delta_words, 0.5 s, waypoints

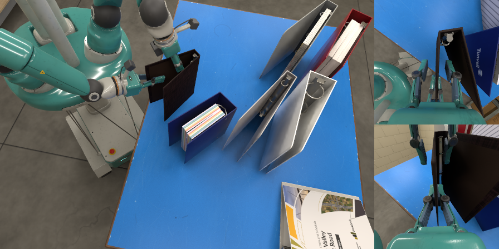R -63 711 496, 87 27 42, 44 0 -90, 2. L -7 659 525, 24 96 11, 44 0 -90, 40. Camera 1794, 4 91 41, 100 -5 0

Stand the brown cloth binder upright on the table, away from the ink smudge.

R up 1 tipright 1 close 2 L left 5 up 27 near 2 tipaway 0 close 1
